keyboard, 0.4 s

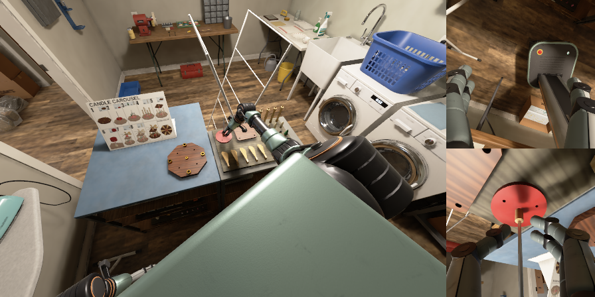R 25 700 622, -38 90 22, -51 0 -86, 27, tips 0 -22 146, 12 21 147, -12 21 147. L -309 673 -90, -4 100 -2, 81 4 59, 126, tips 0 75 145, 12 -74 147, -12 -74 147. Base. Camera 1597, 0 82 57, 100 0 0

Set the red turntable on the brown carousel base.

R> a2 f4 w1
